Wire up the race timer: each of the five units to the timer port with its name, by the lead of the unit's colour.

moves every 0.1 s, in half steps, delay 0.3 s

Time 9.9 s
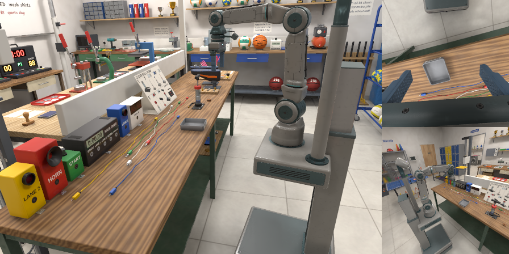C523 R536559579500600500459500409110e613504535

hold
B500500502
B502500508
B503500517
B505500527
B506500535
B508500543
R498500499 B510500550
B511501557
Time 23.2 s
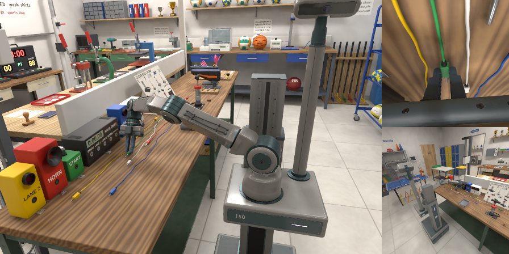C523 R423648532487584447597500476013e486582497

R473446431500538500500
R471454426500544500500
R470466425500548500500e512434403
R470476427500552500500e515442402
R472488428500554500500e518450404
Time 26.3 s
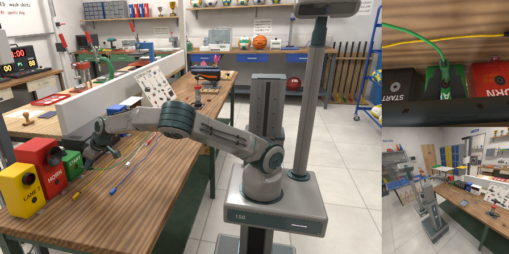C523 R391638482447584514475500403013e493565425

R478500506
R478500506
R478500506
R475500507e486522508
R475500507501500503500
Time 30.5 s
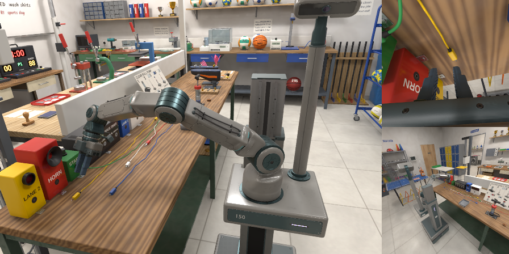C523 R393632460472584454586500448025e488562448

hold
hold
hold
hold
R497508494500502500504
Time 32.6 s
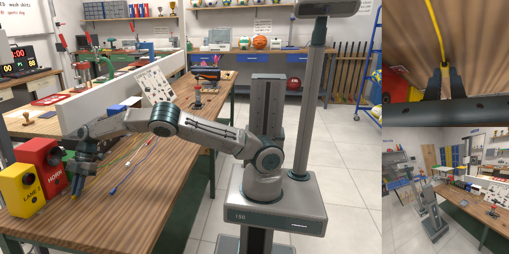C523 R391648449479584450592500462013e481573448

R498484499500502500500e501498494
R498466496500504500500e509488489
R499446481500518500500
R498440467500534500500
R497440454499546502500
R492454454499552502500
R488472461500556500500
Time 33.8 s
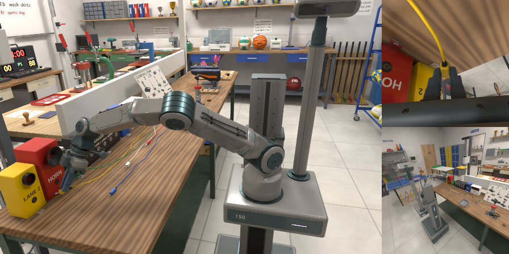C523 R388633437456584467560500420013e493560431

R484502472499556502500
R485502470502554501500
R486504473502554501500
R483504478499552502500
R474510489499544502500
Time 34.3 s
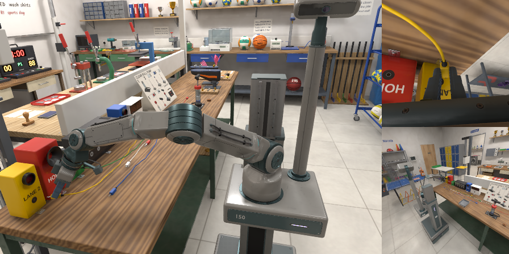C523 R384634430445583491516500401013e498564415

R465516501499534502500
R463518508500524500500
R472514509500516500500
R485506505
R495502501499502502500
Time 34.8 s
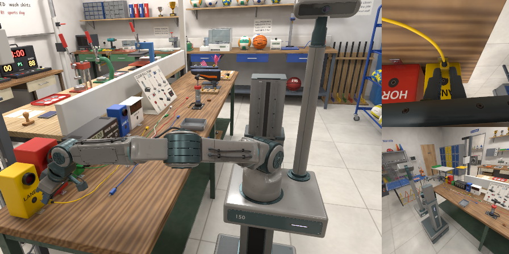C523 R377637427446583512478500402013e496579405

R500500500
hold
hold
R496500502
R492502507499500497500
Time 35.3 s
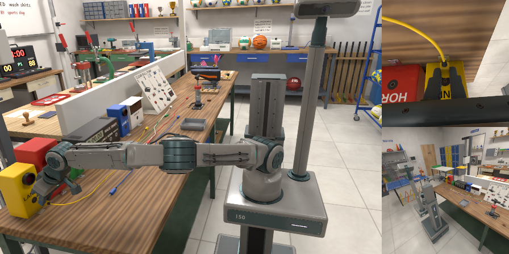C523 R375638428446583515473500404013e493584406

R485502510
R482502511499498497500
R480500507
R482500508
R483500506
R481502505
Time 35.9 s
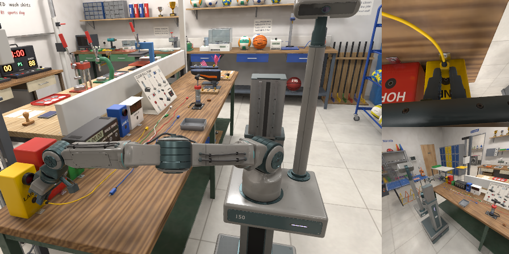C523 R372638430448584514474500403013e490585410

R481502505501500503500
R479504504
R479504504
R485504503
R482504503
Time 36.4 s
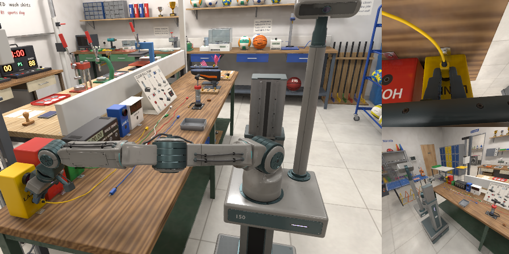C523 R368638431448584514474500403013e486588415

R484504504
hold
R484504504
hold
R486504504e499510495
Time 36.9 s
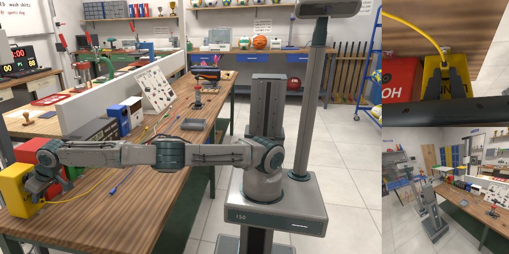C523 R368638431449585514474501403013e485589417

R492504502
R495504501501500505512
hold
R495504501
hold
R506496494
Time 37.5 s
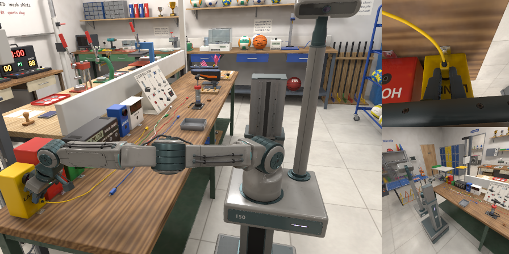C523 R367638432448584514475500403024e486589415

R510492494
R519482490
R531472490
R537464492
R540464491
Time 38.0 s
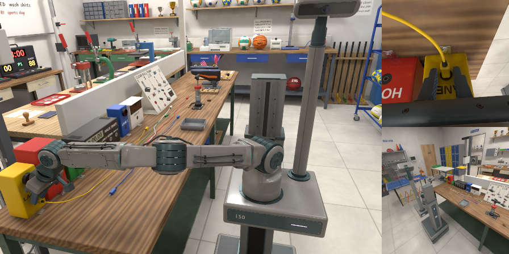C523 R368638431447584514474500403025e486589414

R534468494
R525478496
R514488499
hold
hold
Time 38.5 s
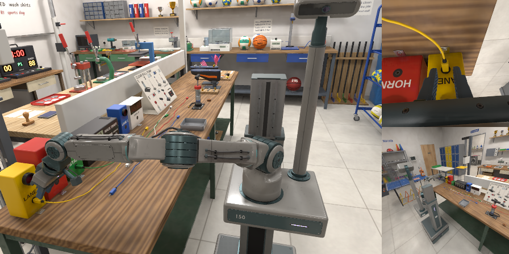C523 R377630429447583514474500403025e494580407

R500500500
hold
R500500500499500502500 B499500500
B492500500
B478500500
B461500502
B448499508
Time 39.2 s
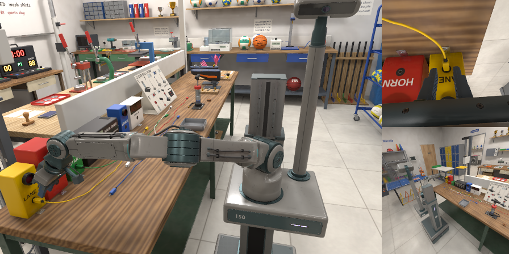C523 R378629429447583514474500403025e496578406

B440499510
B438498509
B441498507
B449498506
B461498503
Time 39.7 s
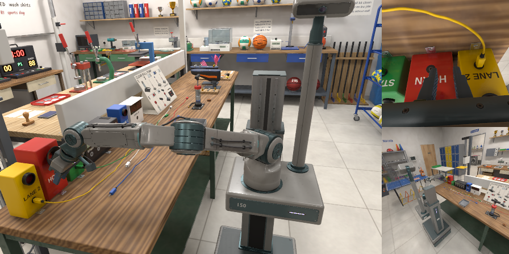C523 R382629449447583515473500404025e500578425

B477498502
hold
hold
hold
hold
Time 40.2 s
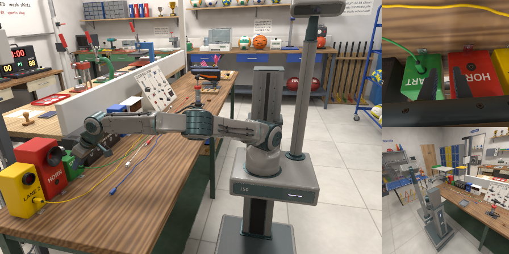C523 R389629469446583514475500403025e507578446

hold
hold
hold
hold
hold
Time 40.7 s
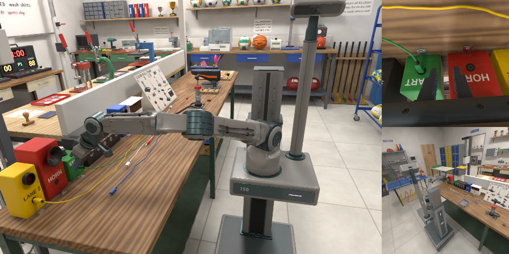C523 R389629468446583514475500403025e507578446

hold
R509500517500492500500 B500500500
R517500538499484502500
R534498573501470503500
R547500594501460503500e521410556
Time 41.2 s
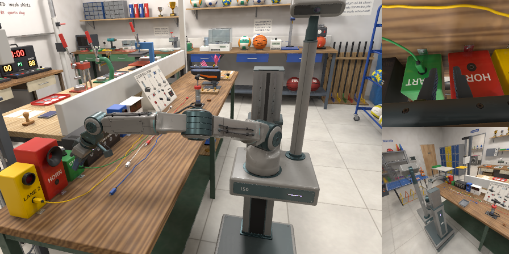C523 R389629469446583514474500403025e507578446

R556502611501454503500e517402582
R558504612500450504500e511412601
R559504610500448504500
R559502610500448504500
R559500610500450504500
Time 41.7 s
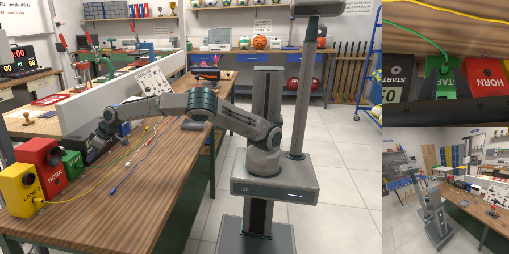C523 R398629486442582499500499400025e511561456

R559502610498450503500e487482601
R561502610498450503500e481498597
R561504610499448502500e478510598
R561502610498448503500e478520603
R561502610496450502500e477530604
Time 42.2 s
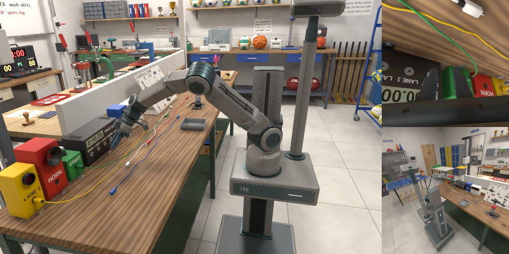C523 R412629514444579474542500409025e511548484

R563502611496450502500e478538605
R561502610496450502500e479546608
R558506603496452502500e481552605
R553512591496456500500e485558598
R546522575498460499500e487560583
